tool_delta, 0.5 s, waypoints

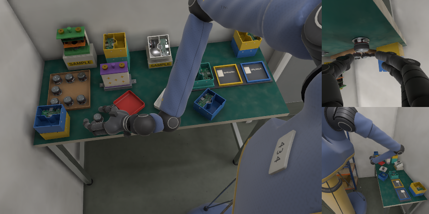R -291 921 506, -84 44 33, -44 -19 -88, 58, tips 0 -63 177, 15 8 171, -15 27 178. Base. Camera 980, -1 85 52, 100 1 0

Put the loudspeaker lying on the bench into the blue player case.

R505499503500500500494t500500500i500488496m500500500 B500500500
